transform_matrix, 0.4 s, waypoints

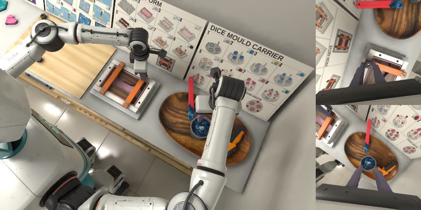R 515 -364 211, 0 0 -100, 63 -78 0, 45. L 548 -23 83, 0 0 -100, -80 -61 0, 28. Base. Camera 239 -361 962, 25 21 -94, 64 -77 0
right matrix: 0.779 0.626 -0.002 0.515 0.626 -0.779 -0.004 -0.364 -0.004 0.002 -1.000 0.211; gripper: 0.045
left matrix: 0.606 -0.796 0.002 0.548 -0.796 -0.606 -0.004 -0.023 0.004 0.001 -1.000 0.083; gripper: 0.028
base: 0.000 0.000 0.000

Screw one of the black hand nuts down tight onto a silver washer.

right matrix: 0.780 0.626 -0.002 0.515 0.626 -0.780 -0.004 -0.363 -0.004 0.002 -1.000 0.212
left matrix: -0.244 -0.970 0.005 0.548 -0.970 0.244 -0.001 -0.022 -0.001 -0.005 -1.000 0.083; gripper: 0.000
